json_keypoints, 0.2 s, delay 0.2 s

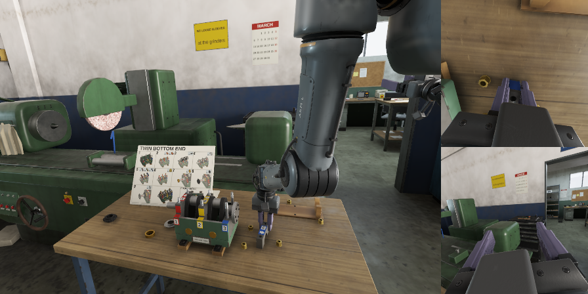R 535 -207 1333, 97 16 19, 14 -98 10, 80. L 417 290 827, 0 1 -100, -37 -93 -1, 22. Base. Camera -355 419 1370, 96 3 -28, 2 -100 -5
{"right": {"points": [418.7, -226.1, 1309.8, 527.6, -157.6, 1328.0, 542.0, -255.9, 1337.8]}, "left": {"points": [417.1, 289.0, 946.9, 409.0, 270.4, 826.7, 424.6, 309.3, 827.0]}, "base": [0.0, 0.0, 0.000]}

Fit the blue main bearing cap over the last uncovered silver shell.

{"right": {"points": [418.7, -226.0, 1309.8, 527.6, -157.5, 1328.0, 542.0, -255.9, 1337.7]}, "left": {"points": [416.4, 289.9, 971.2, 412.9, 281.4, 851.1, 420.0, 300.1, 851.2]}, "base": [0.0, 0.1, 0.000]}
